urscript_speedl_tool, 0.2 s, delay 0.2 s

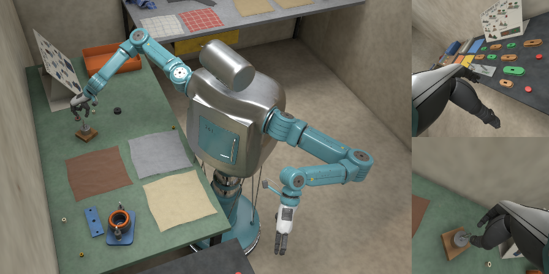R -557 1367 1397, 0 100 -1, -100 0 5, 15, tips 15 26 124, 15 68 125, 7 44 74. L 291 1229 683, 0 100 0, 12 0 99, 96, tips 15 12 123, 21 -106 124, 4 -106 125. Base. Camera 1512, 2 73 68, 100 -3 0

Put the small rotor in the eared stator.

speedl(in_tool([0.000, 0.000, 0.020, 0.00, 0.00, 0.00]), a=5) # right
rq_move(215) # right
set_thumb([0.000, 0.000, 0.000]) # right
set_index([0.000, 0.000, 0.000]) # right
set_middle([0.000, 0.000, 0.000]) # right
speedl(in_tool([0.000, 0.000, 0.000, 0.00, 0.00, 0.00]), a=5) # left
rq_move(0) # left
set_thumb([0.000, 0.000, 0.000]) # left
set_index([0.000, 0.000, 0.000]) # left
set_middle([0.000, 0.000, 0.000]) # left
set_base([0.000, 0.000, 0.00])
